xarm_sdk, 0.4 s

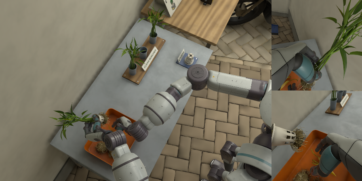R 787 359 75, 38 54 -75, 42 -82 -39, 60, tips 22 18 153, 30 99 155, 6 98 154. L 884 413 229, 68 -60 -41, -29 -74 60, 20, tips 22 -36 153, 34 -74 154, 9 -77 154. Base. Camera 426 688 1598, 24 -37 -90, -82 -57 2
right.set_servo_cartesian([786.9, 359.1, 75.3, -152.7, -32.6, 11.3])
right.set_gripper_position(430)
right.move_thumb(21.7, 17.8, 153.4)
right.move_index(30.3, 98.8, 154.5)
right.move_middle(5.9, 98.2, 154.4)
left.set_servo_cartesian([883.5, 413.4, 229.3, 124.0, -43.2, 23.8])
left.set_gripper_position(141)
left.move_thumb(22.0, -35.6, 152.8)
left.move_index(34.1, -74.2, 154.2)
left.move_middle(9.2, -77.2, 153.6)
base.move(0.0, 0.0, 0.0)

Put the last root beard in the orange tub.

right.set_servo_cartesian([779.6, 350.2, 128.4, -147.0, -34.3, 9.3])
right.set_gripper_position(529)
right.move_thumb(21.7, 9.7, 153.4)
right.move_index(30.3, 106.9, 154.5)
right.move_middle(5.9, 106.4, 154.4)
left.set_servo_cartesian([898.6, 397.5, 240.0, 111.6, -31.1, 32.7])
left.set_gripper_position(36)
left.move_thumb(26.5, -67.5, 140.8)
left.move_index(31.3, -58.3, 148.2)
left.move_middle(8.1, -63.2, 147.6)
base.move(0.0, -0.1, 0.0)
